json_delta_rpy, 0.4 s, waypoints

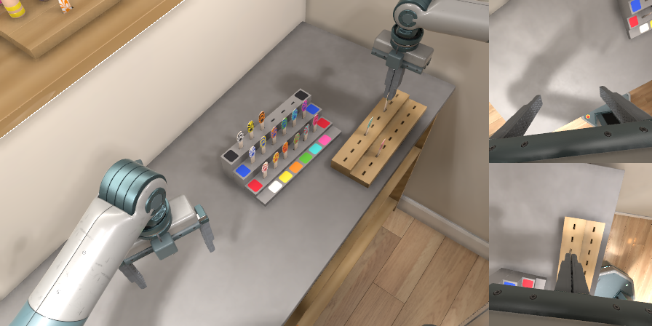R 665 -363 101, 0 0 -100, -92 -38 0, 1. L 471 314 213, 0 0 -100, 0 -100 0, 128. Base. Camera 123 288 952, 53 -21 -82, -47 -88 -8

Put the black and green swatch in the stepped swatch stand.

{"right": {"position": {"x": 16.1, "y": 46.3, "z": 49.2}, "rotation": {"roll": 0.0, "pitch": -0.1, "yaw": -0.5}, "grip": 0.00}, "left": {"position": {"x": -0.1, "y": 0.7, "z": -0.2}, "rotation": {"roll": 0.0, "pitch": -0.1, "yaw": 0.0}}, "base": {"forward": 0.0, "left": -0.3, "turn_left": 0.0}}
